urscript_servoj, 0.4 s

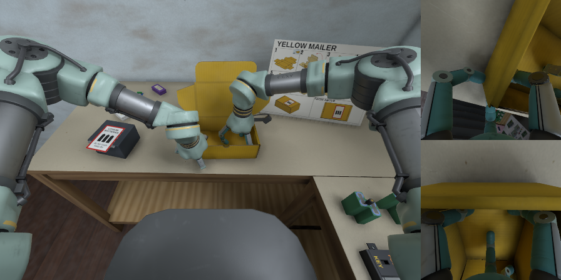R joints 100 20 -117 88 -104 79 71, 540 -102 15, 4 -1 -100, -88 48 -4, 65, tips 0 -41 143, 35 21 143, -35 19 143. L joints 103 19 -120 117 -133 71 53, 475 49 15, 33 -8 -94, 78 -54 32, 20, tips 0 19 129, 19 -8 129, -13 -8 126. Torso joints 282. Base. Head 0 48. Camera 99 0 515, 67 0 -74, 0 -100 0
servoj([1.7458, 0.3509, -2.0442, 1.5363, -1.8091, 1.3777, 1.2358]) # right
rq_move(138) # right
set_thumb([0.000, -0.041, 0.143]) # right
set_index([0.035, 0.021, 0.143]) # right
set_middle([-0.035, 0.019, 0.143]) # right
servoj([1.7933, 0.3356, -2.0973, 2.0451, -2.3185, 1.2448, 0.9210]) # left
rq_move(219) # left
set_thumb([0.000, 0.019, 0.129]) # left
set_index([0.019, -0.008, 0.129]) # left
set_middle([-0.013, -0.008, 0.126]) # left
set_torso([0.282])
set_base([0.000, 0.000, 0.0000])
set_head([0.0011, 0.8387])

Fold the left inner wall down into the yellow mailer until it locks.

servoj([1.7193, 0.3598, -2.0501, 1.5610, -1.8458, 1.3332, 1.2907]) # right
rq_move(127) # right
set_index([0.038, 0.032, 0.147]) # right
set_middle([-0.034, 0.020, 0.143]) # right
servoj([1.8070, 0.3301, -2.1060, 2.0396, -2.3015, 1.2294, 0.9279]) # left
rq_move(249) # left
set_thumb([0.000, 0.010, 0.124]) # left
set_index([0.001, -0.001, 0.118]) # left
set_middle([-0.005, -0.003, 0.124]) # left
set_base([0.000, 0.000, -0.0003])
set_head([-0.0014, 0.8379])
